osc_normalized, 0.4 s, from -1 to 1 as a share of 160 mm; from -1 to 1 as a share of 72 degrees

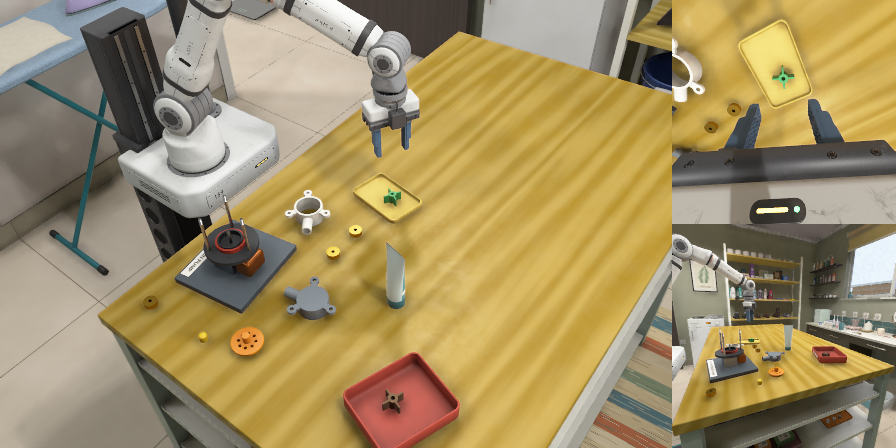R 574 154 162, 1 0 -100, 52 86 0, 53. Camera 1236 -738 1025, -49 52 -70, 77 63 -7

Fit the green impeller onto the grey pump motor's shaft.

[0.001, 0.002, -0.049, 0.000, 0.000, 0.000, 0.03]
